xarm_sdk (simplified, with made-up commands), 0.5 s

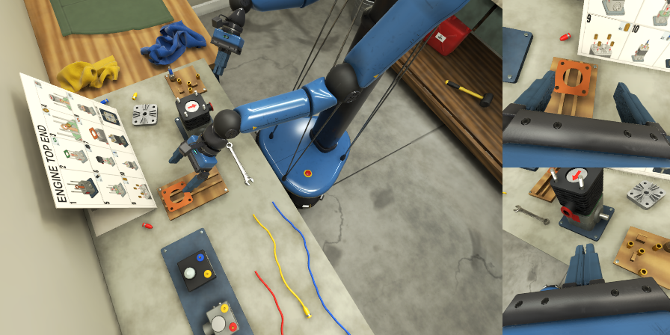R 452 -148 128, 62 44 -64, 58 -82 0, 4. L 712 131 99, 73 0 -69, 0 -100 -1, 94. Base. Camera 698 484 853, -22 -33 -92, -88 48 3
right.set_servo_cartesian([451.9, -147.8, 128.1, 179.9, -49.9, 35.5])
right.set_gripper_position(32)
left.set_servo_cartesian([711.9, 131.2, 99.2, -179.5, -46.6, -0.4])
left.set_gripper_position(850)
base.move(0.0, 0.0, 0.0)

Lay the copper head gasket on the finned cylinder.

right.set_servo_cartesian([452.1, -147.8, 127.9, 180.0, -49.9, 35.4])
right.set_gripper_position(61)
left.set_servo_cartesian([730.1, 158.3, 66.8, -180.0, -53.0, 0.0])
base.move(0.1, 0.1, 0.0)
